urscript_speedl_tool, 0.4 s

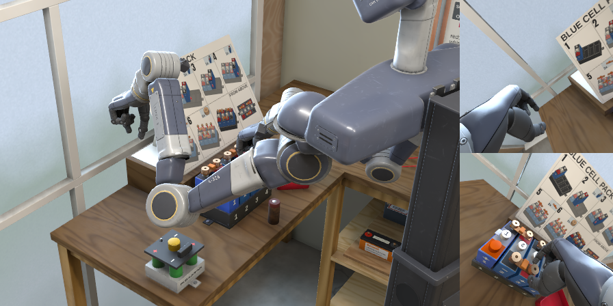R 67 939 1488, 0 100 0, -80 0 60, 14, tips 14 27 124, 18 65 124, 7 45 70, -10 42 62, -21 41 56. L -223 761 1343, 0 100 0, 78 0 -62, 14, tips 15 -26 125, 15 -67 125, 6 -44 74, -10 -40 66, -22 -39 59. Base. Camera 1085, 1 52 85, 100 -1 0

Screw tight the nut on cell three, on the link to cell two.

speedl(in_tool([0.000, 0.000, 0.000, 0.00, 0.00, 0.00]), a=5) # right
rq_move(255) # right
set_thumb([-0.007, 0.031, -0.002]) # right
set_index([0.010, -0.028, -0.005]) # right
set_middle([0.000, 0.000, 0.000]) # right
set_ring([0.000, 0.000, 0.000]) # right
set_little([0.000, 0.000, 0.000]) # right
speedl(in_tool([0.000, -0.001, 0.000, 0.00, 0.00, 0.00]), a=5) # left
rq_move(219) # left
set_thumb([0.000, 0.000, 0.000]) # left
set_index([0.000, 0.000, 0.000]) # left
set_middle([0.000, 0.000, 0.000]) # left
set_ring([0.000, 0.000, 0.000]) # left
set_little([0.000, 0.000, 0.000]) # left
set_base([0.000, 0.000, 0.000])
